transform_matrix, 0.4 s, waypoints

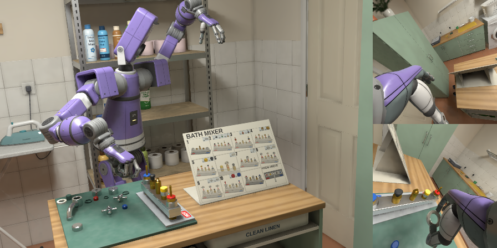R 451 -440 160, 0 0 -100, 97 25 0, 21, tips 17 22 107, 17 70 108, 7 45 62, -10 43 56. L 348 278 617, 0 0 -100, -100 0 0, 96, tips 15 12 123, 21 -106 124, 4 -106 125, -13 -107 122. Base. Camera 1533 -1368 704, -62 74 -24, 78 63 -7
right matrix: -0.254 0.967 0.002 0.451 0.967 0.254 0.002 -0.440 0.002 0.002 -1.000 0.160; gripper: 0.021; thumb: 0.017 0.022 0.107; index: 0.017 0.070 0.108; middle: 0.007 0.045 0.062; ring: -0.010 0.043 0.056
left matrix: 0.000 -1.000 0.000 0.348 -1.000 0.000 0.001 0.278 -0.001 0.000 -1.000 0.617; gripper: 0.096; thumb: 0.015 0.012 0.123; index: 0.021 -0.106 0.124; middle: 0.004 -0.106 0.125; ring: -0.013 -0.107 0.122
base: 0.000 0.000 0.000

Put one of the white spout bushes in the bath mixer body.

right matrix: -0.254 0.967 0.000 0.452 0.967 0.254 0.001 -0.440 0.001 0.001 -1.000 0.160; gripper: 0.006; thumb: 0.017 0.025 0.106; index: 0.018 0.066 0.106
left matrix: 0.000 -1.000 0.000 0.348 -1.000 0.000 0.000 0.279 0.000 0.000 -1.000 0.616
base: 0.034 0.066 -0.060
